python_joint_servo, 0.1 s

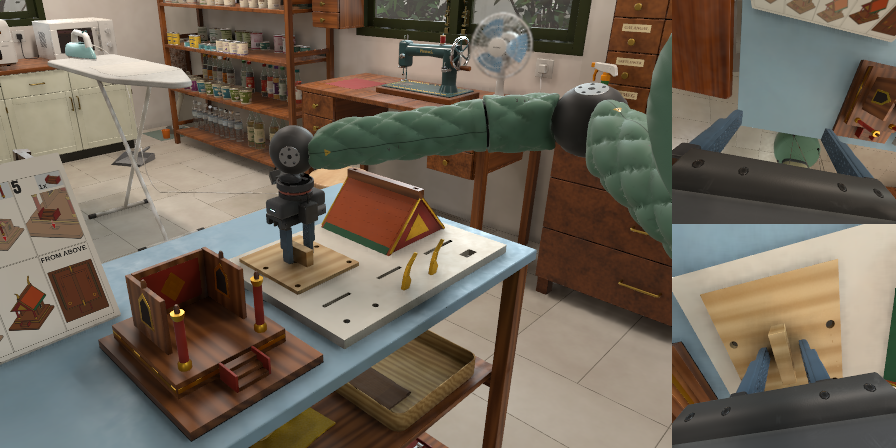R joints 104 43 -109 87 -80 81 -141, 883 -287 43, 0 -1 -100, 4 -100 0, 42. L joints 113 54 -93 100 -74 102 -132, 756 325 277, 0 0 -100, 0 -100 0, 110. Torso joints 451. Camera 89 321 548, 68 -61 -41, -67 -74 -1
right.servo_j([1.809, 0.754, -1.896, 1.522, -1.396, 1.420, -2.454])
right.gripper.move(0.042)
left.servo_j([1.975, 0.943, -1.632, 1.750, -1.295, 1.784, -2.312])
left.gripper.move(0.110)
torso.move(0.451)

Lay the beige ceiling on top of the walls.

right.servo_j([1.809, 0.753, -1.895, 1.521, -1.395, 1.420, -2.454])
right.gripper.move(0.002)
